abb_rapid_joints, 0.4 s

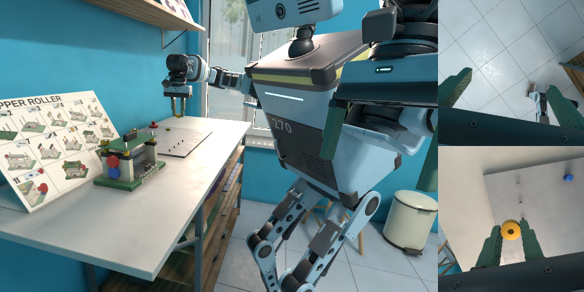R joints 125 87 -82 124 -82 102 -19, 370 -429 174, 0 -1 -100, 82 -57 0, 27. L joints 142 85 -79 132 103 -110 48, 350 394 267, 19 8 -98, 1 -100 -8, 110. Torso joints 378. Base. Camera 633 557 370, -40 -86 -32, -91 41 4
T_ROB_R: MoveAbsJ [125.4,87.5,-82.5,123.5,-82.4,101.9,-18.6], vmax, fine, tool0;
T_ROB_R: g_MoveTo 26.8;
T_ROB_L: MoveAbsJ [142.2,85.0,-78.7,132.0,103.4,-109.9,48.3], vmax, fine, tool0;
T_ROB_L: g_MoveTo 110.0;
Set_torso [378.2];
Set_base [0.0,0.0,0.0];

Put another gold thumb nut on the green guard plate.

T_ROB_R: MoveAbsJ [126.3,71.4,-81.2,116.4,-81.1,103.3,-26.1], vmax, fine, tool0;
T_ROB_R: g_MoveTo 0.0;
T_ROB_L: MoveAbsJ [142.2,85.0,-78.8,132.0,103.4,-109.8,48.2], vmax, fine, tool0;
